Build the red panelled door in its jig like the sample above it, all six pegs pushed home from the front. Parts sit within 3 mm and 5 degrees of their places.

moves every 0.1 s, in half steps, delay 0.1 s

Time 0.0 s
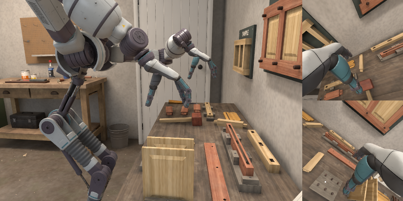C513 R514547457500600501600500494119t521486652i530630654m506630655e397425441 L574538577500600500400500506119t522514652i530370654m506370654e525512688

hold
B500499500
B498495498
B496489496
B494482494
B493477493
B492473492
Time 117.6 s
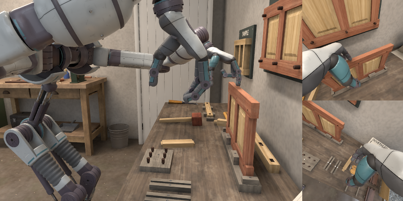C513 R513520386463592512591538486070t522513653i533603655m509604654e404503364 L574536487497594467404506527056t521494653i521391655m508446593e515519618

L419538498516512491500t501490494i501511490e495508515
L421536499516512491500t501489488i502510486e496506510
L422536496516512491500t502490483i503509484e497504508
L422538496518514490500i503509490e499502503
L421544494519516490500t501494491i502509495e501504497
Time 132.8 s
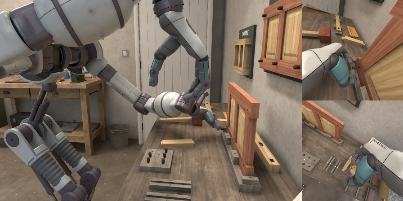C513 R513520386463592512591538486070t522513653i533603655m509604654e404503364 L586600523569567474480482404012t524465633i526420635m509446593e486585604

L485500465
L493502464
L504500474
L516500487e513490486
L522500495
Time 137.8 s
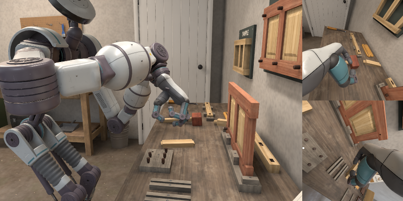C513 R513562436473581448596528493014t524533633i526582635m509554593e433517375 L541564567568568473480482404012t524465633i526419636m509446593e443614597

R498556566491480489500t500501499i500497499m500500499 L520444572e536488461
R497556564491480489500t500499500i500499500m499500500 L520458557e535488470
R496554562493482490500t500500499i500499500 L514470538e526490480
R495552561495482489500t500501500i500501500 L508484518e513494490
R496548556497482488500i500501500
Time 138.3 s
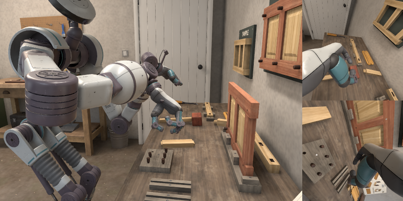C513 R514576452490578438598519508012t524534633i526580635m508554593e441526381 L545551583568568473480482404012t524465633i526419636m509446593e450611588

R495548554499482487500
R496546552502482488500e511526515
R498546551502482488500e511526515
R498544551502482488500e509528516
R495544550502482488500e507532517
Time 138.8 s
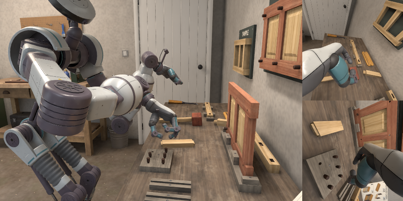C513 R514588466508577437597509523011t524535633i526581635m508554593e445533385 L545550583569568474481483403012t524465633i526419636m509446593e451611588

R495540545502484488500e506528515
R497532534501488491500
R499520524502492495500
R498510512501496497500
hold
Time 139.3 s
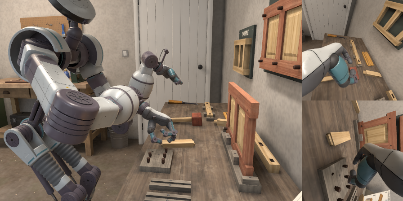C513 R514597476522577439594500534011t524535633i526581635m508554593e447540389 L545550583569568474481483403012t524465633i526419636m509446593e451611588

hold
hold
hold
R504512500
R504522500
R504532500
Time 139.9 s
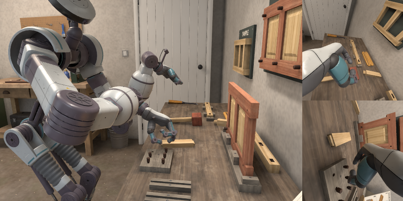C513 R514598477522576439594500534011t524535633i526581635m508554593e447541390 L545550583569568474481483403012t524465633i526419636m509446593e451611588

R503532501t500501500i500499500
R502528499t500504500i500495500
R500520500
R500512500t500504500i500495500e501500502
Ri501495500
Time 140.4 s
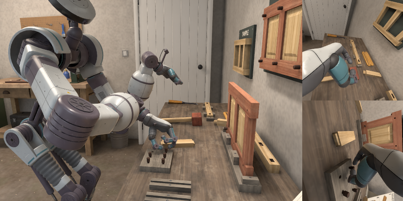C513 R515605477522576439594500534006t524539633i526577635m508554593e447544390 L545550583569568474481483403012t524465633i526419636m509446593e451611588

Ri501495500
Rt500502500i501495500
Rt500503500i500495500
Rt500504500i500495500
Rt500504500i500495500
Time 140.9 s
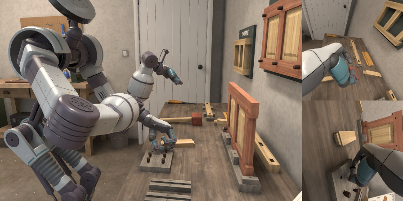C513 R515605477522576439594500534001t524541633i527570635m508554593e447544390 L545550583569568474481483403012t524465633i526419636m509446593e451611588

Rt500500499i500499499
R500492500t501503498i501497497m501500498
R500482500t500505497i501495496m501499496
R500466500i501494496
R500454500t500507498i501493497m500500496
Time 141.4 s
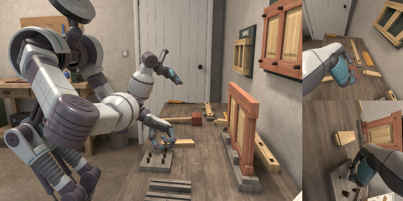C513 R515603477522576439594500534000t524542633i527569635m509553590e447543390 L545550583569568474481483403012t524465633i526419636m509446593e451611588

R500452500m500500496e509476496
R500460500t501507497m500500496
R500480500m500500496
L500500500
R500500500m500500496
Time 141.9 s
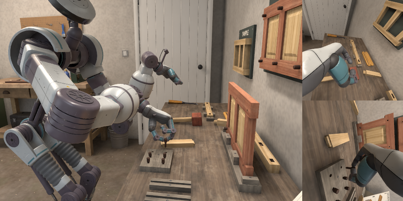C513 R515594477522577440594500535000t524542634i527569636m509553584e448539389 L545550583569568474481483403012t524465633i526419636m509446593e451611588

hold
Rm500500497
Rm500501498
R503500497502502499500t502509496i502491495
R506496493506506498500t502510495i502490494m500502499
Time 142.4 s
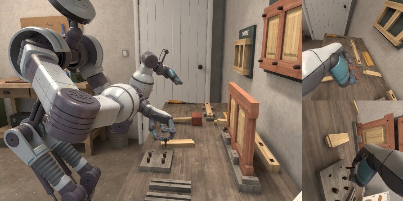C513 R515594477522577440594500534000t524542634i527569636m509554580e448539389 L545550583569568474481483403012t524465633i526419636m509446593e451611588

R512490486510514493500t501511495i502489494m500502499
R518482481515520489500t501511495
R525478476520524485500
R528476473523526484500
R527478471523528484500e482498488
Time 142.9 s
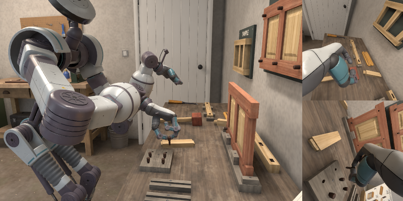C513 R519590473520582446598489519000t524542634i527569636m509556579e445540388 L545550583569568474481483403012t524465633i526419636m509446593e451611588

R526476469523530484500
R527476471523530482500
R525480472523528482500
R525482472521528482500
R525484472523528484500
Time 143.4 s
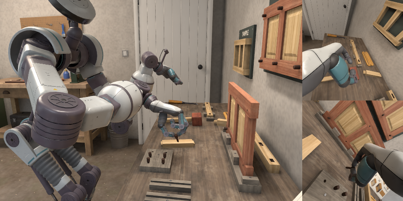C513 R525585466521589459596473490000t524542634i527569636m509556579e440541385 L545551584569568474481483403012t524465633i526419636m509446593e451611588

R525490472523528484500
R525494472523528484500e488508497
R525494472522528484500
R525492472523528482500
R525496472523528482500
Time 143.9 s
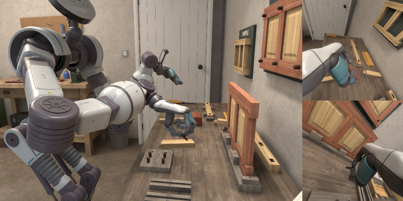C513 R532583459525593473585466460000t524542634i527569636m509556579e437543384 L545550583569568474481483403012t524465633i526419636m509446593e451611588

R525494472523530484500
R525496472522530484500
R525498472522528484500e494512502
R523504473523528482500e492512501
R523504473523528482500
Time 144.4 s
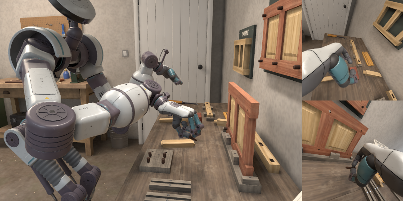C513 R539582452534593486564466431000t524542634i527569636m509556579e434548384 L545550584569568474481483403012t524465633i526419636m509446593e451611588

R523508473523528484500
R523508473523528484500
R523508473523530484500
R523508473522528484500
R525508472522528484500
